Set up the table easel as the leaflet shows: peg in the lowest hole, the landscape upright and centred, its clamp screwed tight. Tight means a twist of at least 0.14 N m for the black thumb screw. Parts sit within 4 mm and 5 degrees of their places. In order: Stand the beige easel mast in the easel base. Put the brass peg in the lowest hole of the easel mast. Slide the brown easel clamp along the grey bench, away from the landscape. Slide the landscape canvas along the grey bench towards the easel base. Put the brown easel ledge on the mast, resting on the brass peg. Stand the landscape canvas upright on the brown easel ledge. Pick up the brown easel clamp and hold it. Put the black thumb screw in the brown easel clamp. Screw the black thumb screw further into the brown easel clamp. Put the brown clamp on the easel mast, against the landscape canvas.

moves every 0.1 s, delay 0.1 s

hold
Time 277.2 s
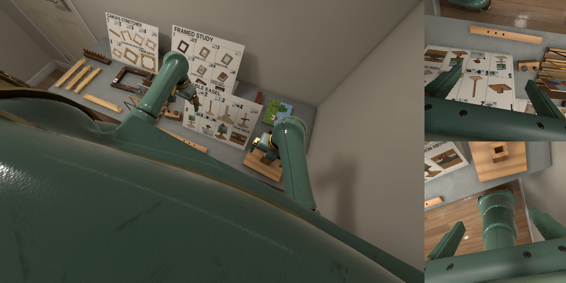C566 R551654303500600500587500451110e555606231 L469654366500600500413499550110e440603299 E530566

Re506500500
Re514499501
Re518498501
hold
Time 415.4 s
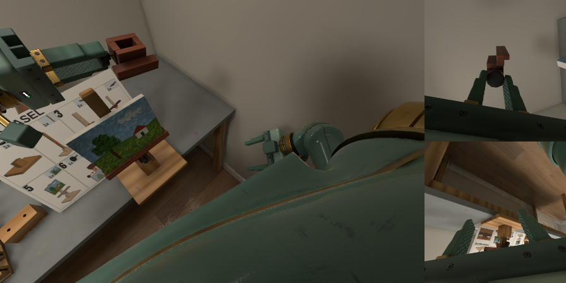C560 R528626310435575513504521402075e577600233 L445543317570511570464591521028e387580223 E470560

L451516490492497480500
L453517489493498483500
L463515490495499487500
L475511493497500491500
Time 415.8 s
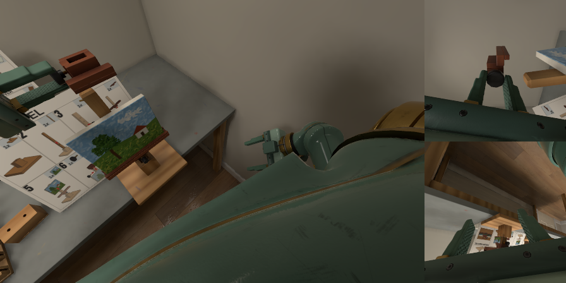C560 R528626310435575513504521402075e578600234 L425550313569500572490599509028e388583208 E470560

L488506496
L497502499500500499500
hold
hold
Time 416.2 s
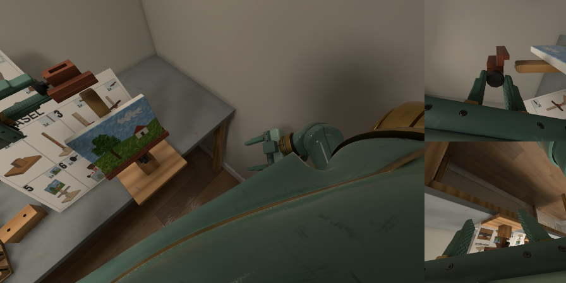C560 R528626310435575513504521402075e577600233 L421552312569499572494599508028e388584206 E470560

hold
hold
L501500500
hold
L501500500
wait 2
L504511502500501501500
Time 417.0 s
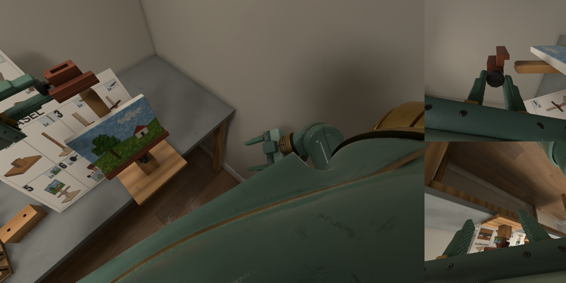C560 R528626310435575513504521402075e577600234 L422552312569499572493599508028e388584207 E470560

L506521504500501502500
L505522503
L503517500
L501509498
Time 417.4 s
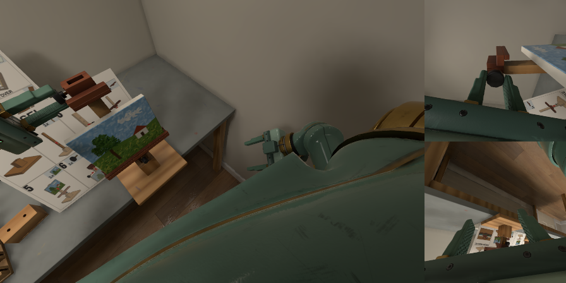C560 R528626310435575513504521402075e577600233 L424561313570500572492599508028e392588206 E470560

L500502499
hold
hold
hold
L502511498
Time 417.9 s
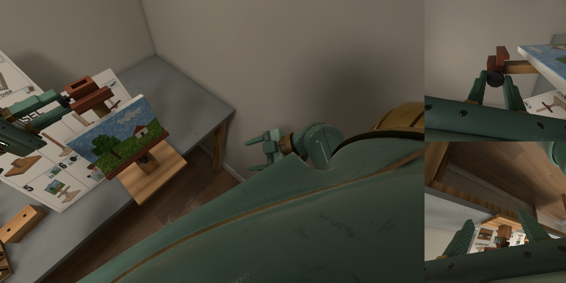C560 R528626310435575513504521402075e577600233 L424561313570500572492599508028e392588206 E470560

L503522497
L503524497
L503522497
L502517498
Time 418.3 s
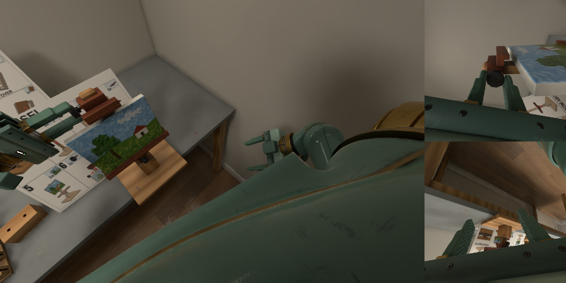C560 R528626310435575513504521402075e577600233 L425572311570500572492599508028e396592203 E470560

L501511499502500502500e509508499
L501506499513500514500
L500502500525500526500
L501500500530500531500
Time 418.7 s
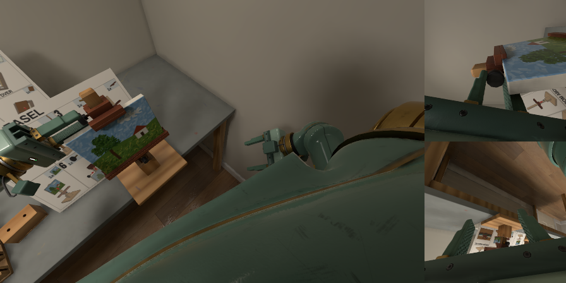C560 R528626310435575513504521402075e578600234 L425574311570500571472592528028e401596204 E470560

L501500500531500531500
L500501500529500530500
L500501500526500528500
L500501500522500523500
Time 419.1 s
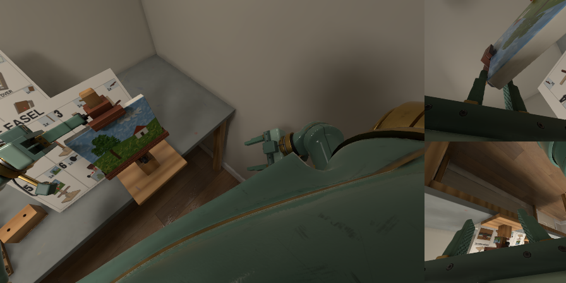C560 R528626310435575513504521402075e577600234 L425574311570500571439552560029e407600207 E470560

L500501501518500518500
L500500501510499511500
hold
L499500500501500502500
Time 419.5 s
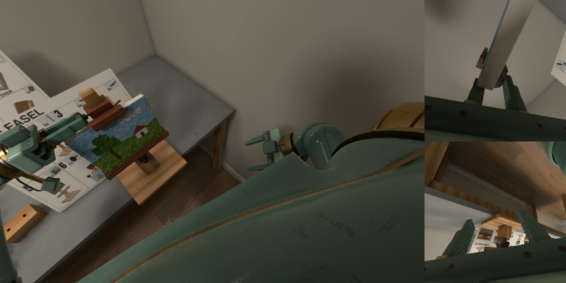C560 R528626310435575513504521402075e577600234 L426574311570500571432532566028e409601208 E470560

hold
hold
L500501501501499501515
L500501501501499501512
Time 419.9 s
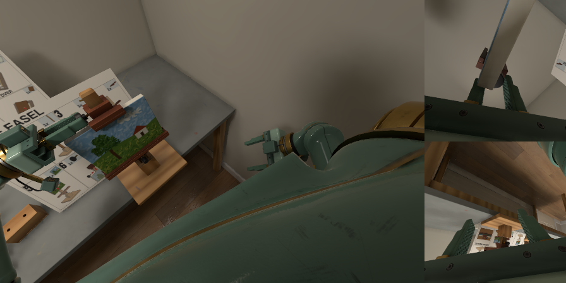C560 R528626310435575513504521402075e577600234 L425574311570500571432532566043e409601208 E470560

L500500500501500501500
L500499500
L499499499
L493499492
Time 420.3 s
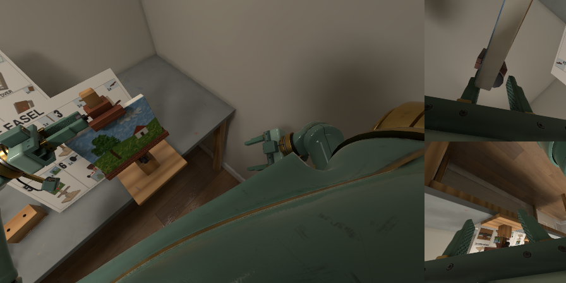C560 R528626310435575513504521402075e578600233 L425574311570500571432531567040e409601208 E470560

L485498484500500500507e495497488
L477491476e490494483
L472484471500500500513
L469481469
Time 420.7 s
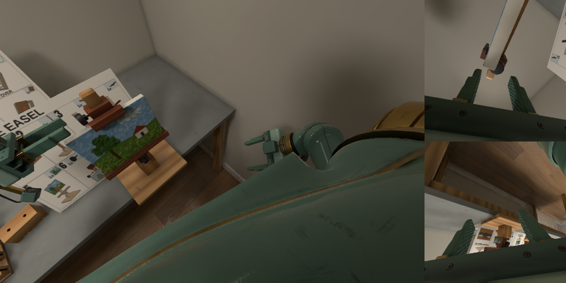C560 R528626310435575513504521402075e577600233 L416571301570500572432531566053e405599200 E470560

L469481468501501500507
L470481468
L472481471
L483488483500500500500
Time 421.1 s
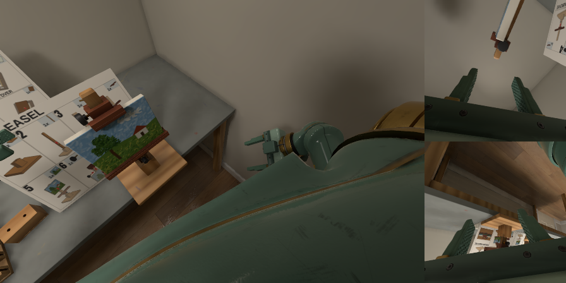C560 R528626310435574513504521402075e578600234 L401562287570500571432530567060e397591190 E470560

L495496495
L500499500
hold
hold
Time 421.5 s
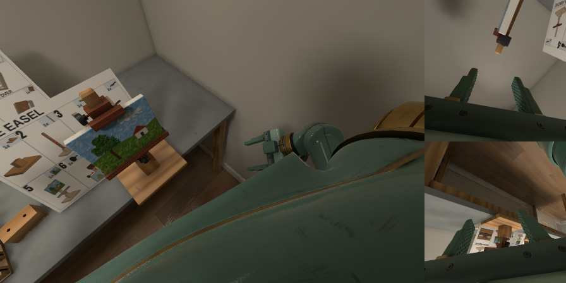C560 R528626310435575513504521402075e577600233 L401562286570500571432530567060e396590189 E470560

hold
L499500500
hold
hold
hold
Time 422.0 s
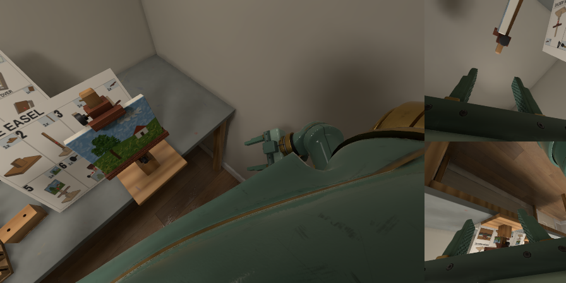C560 R528626310435575513504521402075e578600233 L401562286570500571432530567060e396590189 E470560

hold
hold
hold
hold
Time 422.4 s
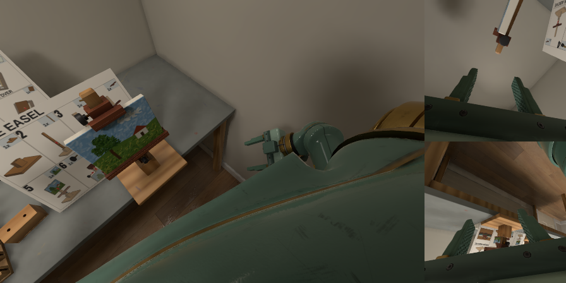C560 R528626310435575513504521402075e577600233 L401562286570500571432530567060e396590189 E470560

hold
hold
hold
hold
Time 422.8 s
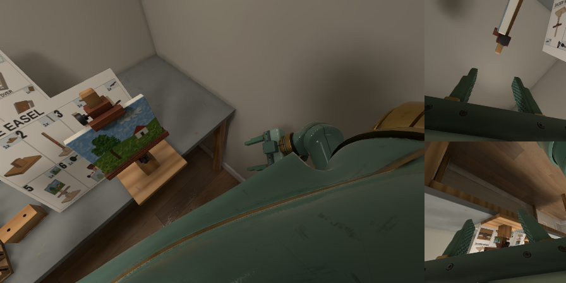C560 R528626310435575513504521402075e577600233 L401562286570500571432530567060e396590189 E470560

done
